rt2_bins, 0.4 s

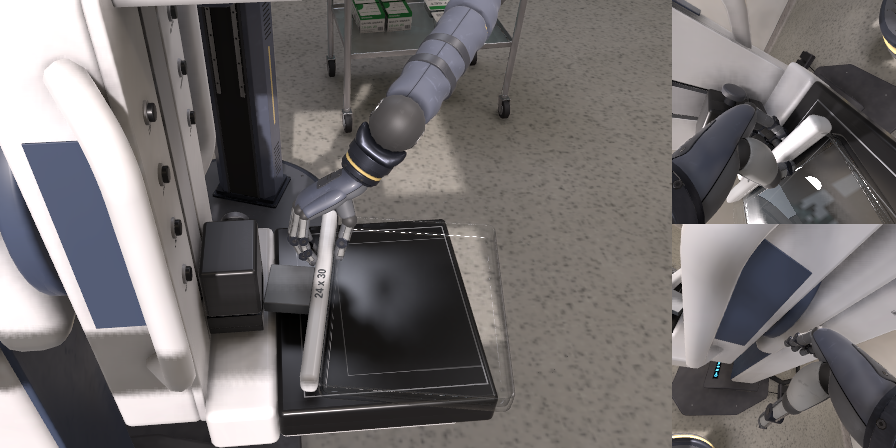R 436 71 311, 0 0 -100, 100 0 0, 96, tips 15 -12 123, 21 106 124, 4 106 125, -13 107 122, -28 104 102. L 502 393 39, 28 11 -95, -22 97 5, 20, tips 10 -26 124, 21 -60 125, 4 -61 124, -12 -61 121, -28 -59 109. Camera 1144 591 723, -70 -20 -68, -27 96 0

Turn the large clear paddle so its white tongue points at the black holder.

0 128 128 128 128 128 128 0 128 128 128 128 128 128 128 128 128 128 128 128 128 128 128 131 122 128 125 125 127 244 130 128 128 129 125 131 128 128 128 128 128 128 128 128 128
